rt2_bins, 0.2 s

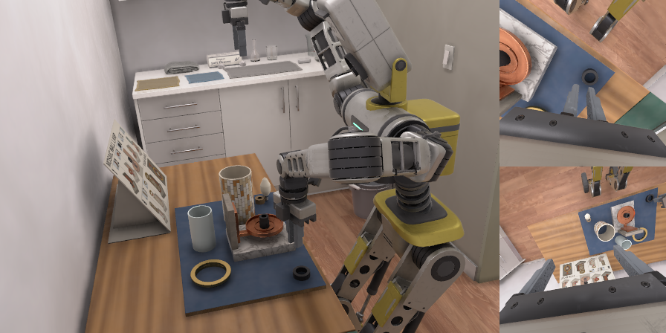R 369 -304 1318, 0 0 -100, 0 100 0, 110. L 324 132 911, 0 0 -100, -40 92 -1, 16. Base. Camera 531 1052 1551, -11 -90 -42, -99 15 -8

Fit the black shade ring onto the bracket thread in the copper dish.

0 128 128 128 128 128 128 0 122 139 126 128 128 147 219 128 128 128
